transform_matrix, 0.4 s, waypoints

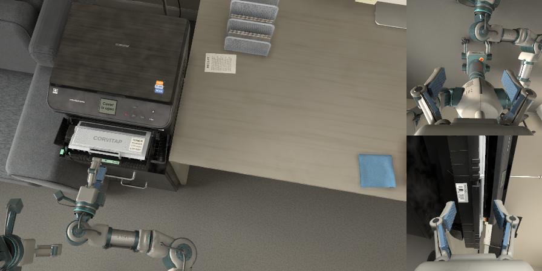R 695 -4 174, 96 -14 -24, 24 -3 97, 67. L 451 45 447, 0 0 -100, 0 -100 0, 96. Base. Camera 503 -342 1323, 25 0 -97, 2 -100 0
right matrix: 0.145 0.235 0.961 0.695 0.989 -0.027 -0.143 -0.004 -0.008 0.972 -0.236 0.174; gripper: 0.067
left matrix: 1.000 0.001 -0.002 0.451 0.001 -1.000 0.000 0.045 -0.002 0.000 -1.000 0.447; gripper: 0.096
base: 0.000 0.000 0.000

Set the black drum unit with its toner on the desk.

right matrix: 0.145 0.236 0.961 0.695 0.989 -0.030 -0.142 -0.004 -0.005 0.971 -0.238 0.174; gripper: 0.072
left matrix: 1.000 0.000 -0.002 0.451 0.000 -1.000 0.001 0.045 -0.002 -0.001 -1.000 0.447
